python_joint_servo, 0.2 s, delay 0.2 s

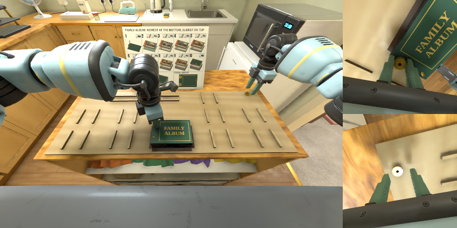R joints 112 37 -84 46 -95 93 -81, 647 -411 52, -3 -2 -100, -100 -1 3, 42. L joints 123 25 -97 111 -85 84 -166, 430 64 72, 0 -1 -100, -94 -34 0, 24. Torso joints 418. Base. Head 0 52. Camera 183 0 438, 62 0 -79, 0 -100 0
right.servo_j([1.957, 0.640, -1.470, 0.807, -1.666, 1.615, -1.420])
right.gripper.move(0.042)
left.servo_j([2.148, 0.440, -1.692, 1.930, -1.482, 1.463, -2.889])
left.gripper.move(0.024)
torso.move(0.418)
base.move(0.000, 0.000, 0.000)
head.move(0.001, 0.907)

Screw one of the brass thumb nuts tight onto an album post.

left.servo_j([2.149, 0.435, -1.696, 1.928, -1.483, 1.468, -2.886])
left.gripper.move(0.039)
head.move(-0.001, 0.905)
